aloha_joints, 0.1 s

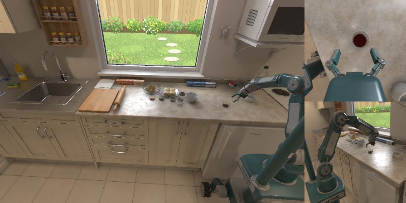R joints -1 24 99 42 55 82, 552 122 1000, 14 55 -82, 97 -24 0, 70. Base. Camera -516 744 1668, 83 4 -56, 6 -100 1
[-0.022, 0.413, 1.722, 0.727, 0.968, 1.425, 1.00, 0.000, 0.000, 0.000]

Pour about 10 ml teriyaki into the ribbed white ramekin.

[-0.032, 0.435, 1.707, 0.731, 0.957, 1.428, 1.00, 0.000, 0.000, 0.000]
